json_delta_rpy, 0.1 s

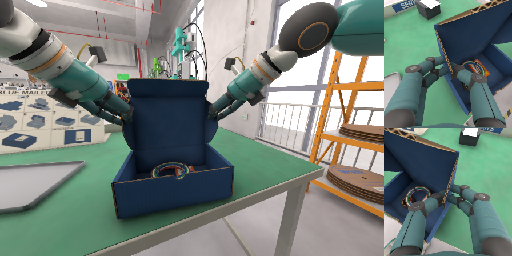R 553 -135 182, 63 42 -65, 58 -81 4, 0, tips 0 -7 145, 12 11 146, -12 6 145. L 531 100 184, 69 -33 -64, -46 -89 -4, 0, tips 0 7 145, 12 -13 147, -12 -6 145. Base. Head -9 14. Camera 198 -14 236, 96 -15 -24, -16 -99 0

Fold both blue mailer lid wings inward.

{"right": {"position": {"x": 0.1, "y": 4.5, "z": 0.0}, "rotation": {"roll": 0.1, "pitch": -0.4, "yaw": -1.8}, "middle": {"middle_x": 0.0, "middle_y": 0.9, "middle_z": 0.7}}, "left": {"position": {"x": 1.2, "y": -4.5, "z": 0.0}, "rotation": {"roll": -0.3, "pitch": -0.2, "yaw": 1.7}}}
